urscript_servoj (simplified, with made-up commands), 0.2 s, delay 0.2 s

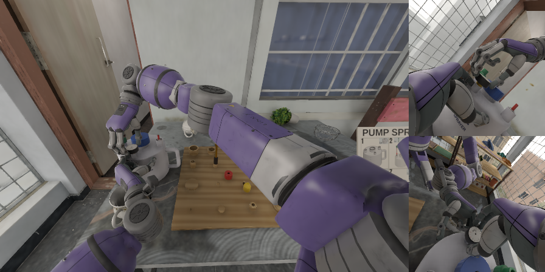R joints 130 26 -84 36 124 -103 -94, 614 -186 177, 0 1 -100, -37 93 1, 44, tips 15 17 125, 24 76 125, 6 76 125, -10 41 66. L joints 86 2 -80 91 -38 -66 160, 594 -200 133, 61 -78 -13, -79 -58 -20, 42, tips 15 -8 125, 15 -85 126, 6 -44 74, -10 -40 66. Torso joints 286. Base. Head -48 31. Camera 183 -66 441, 58 -64 -51, -74 -67 0
right: servoj([2.2714, 0.4540, -1.4680, 0.6369, 2.1662, -1.8048, -1.6376])
right: rq_move(138)
right: set_thumb([0.015, 0.017, 0.125])
right: set_index([0.024, 0.076, 0.125])
right: set_middle([0.006, 0.076, 0.125])
right: set_ring([-0.010, 0.041, 0.066])
left: servoj([1.4946, 0.0424, -1.3964, 1.5847, -0.6622, -1.1570, 2.7842])
left: rq_move(145)
left: set_thumb([0.015, -0.008, 0.125])
left: set_index([0.015, -0.085, 0.126])
left: set_middle([0.006, -0.044, 0.074])
left: set_ring([-0.010, -0.040, 0.066])
set_torso([0.286])
set_base([0.000, 0.000, 0.0000])
set_head([-0.8377, 0.5354])

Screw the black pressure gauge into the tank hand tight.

right: servoj([2.2744, 0.4496, -1.4730, 0.6320, 2.1596, -1.8065, -1.6342])
right: rq_move(161)
right: set_thumb([0.015, 0.023, 0.125])
right: set_index([0.024, 0.072, 0.125])
right: set_middle([0.006, 0.072, 0.125])
right: set_ring([-0.010, 0.041, 0.065])
left: servoj([1.4920, 0.0412, -1.3957, 1.5824, -0.6533, -1.1560, 2.7853])
left: rq_move(148)
left: set_index([0.012, -0.082, 0.126])
set_head([-0.8365, 0.5355])
